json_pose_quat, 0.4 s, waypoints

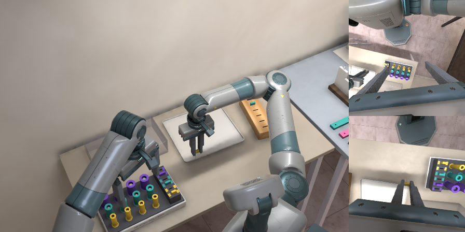R 480 -269 165, 0 -1 -100, 42 91 -1, 19. L 370 132 488, 0 0 -100, 0 100 0, 128. Base. Camera -198 573 1550, 46 -49 -74, -76 -65 -4
{"right": {"position": [0.480, -0.269, 0.165], "rotation": [0.000, 0.214, 0.977, -0.004], "gripper": 0.019}, "left": {"position": [0.370, 0.132, 0.488], "rotation": [0.001, -0.001, 1.000, 0.000], "gripper": 0.128}, "base": [0.000, 0.000, 0.000]}

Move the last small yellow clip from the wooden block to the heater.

{"right": {"position": [0.482, -0.107, 0.151], "rotation": [-0.002, 0.190, 0.982, 0.000], "gripper": 0.000}, "left": {"position": [0.369, 0.133, 0.488]}}
